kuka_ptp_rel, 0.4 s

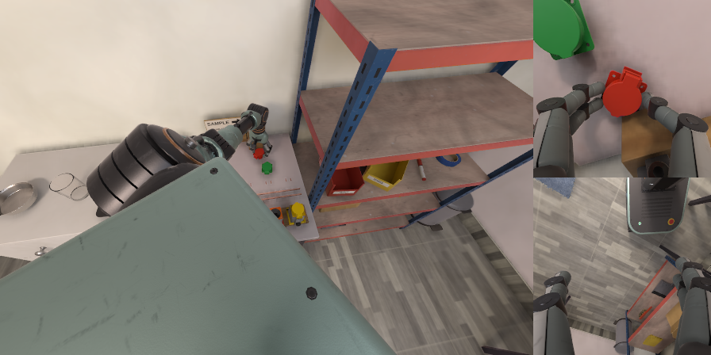R joints -46 9 138 6 -91 -83, 182 -255 99, 0 0 -100, 0 100 0, 126, tips 0 -75 146, 12 74 147, -12 74 147. L joints 24 36 45 34 -76 -84, 466 575 39, 0 0 -100, -53 85 0, 44, tips 0 31 146, 12 -29 146, -12 -31 147. Torso joints 927. Base. Head 51 57. Camera 95 55 795, 34 42 -84, 78 -63 0

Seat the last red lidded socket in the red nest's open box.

R: PTP_REL {A1 -0.08, A2 0.09, A3 0.02, A4 0.06, A5 0.08, A6 0.07}
L: PTP_REL {A1 -1.49, A2 0.95, A3 3.72, A4 0.98, A5 -2.07, A6 1.47}
L: GRIP(21.5)
L: SET_thumb({thumb_x 0.0, thumb_y -7.7, thumb_z -1.6})
L: SET_index({index_x 0.0, index_y 6.9, index_z -0.7})
L: SET_middle({middle_x 0.0, middle_y 7.5, middle_z -1.1})
